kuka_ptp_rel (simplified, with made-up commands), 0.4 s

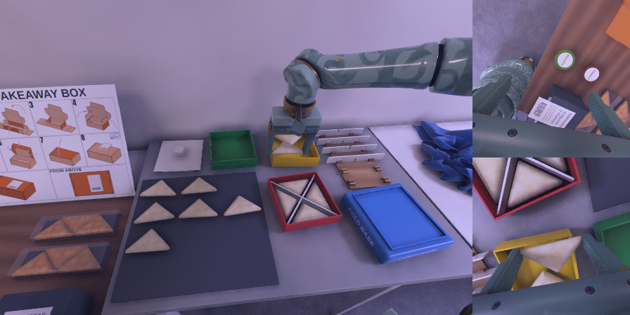R joints 118 53 -117 98 -108 88 -144, 531 -307 75, 0 1 -100, 34 94 1, 87. L joints 127 108 -98 138 148 -135 -9, 285 429 155, -1 -1 -100, 100 0 -1, 110. Torso joints 235. Base. Head -21 46. Camera 187 -28 471, 66 -25 -71, -35 -94 0

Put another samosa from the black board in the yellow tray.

R: PTP_REL {A1 -0.39, A2 1.86, A3 -0.82, A4 -3.85, A5 0.47, A6 0.01, A7 -5.29}
R: GRIP(83.9)
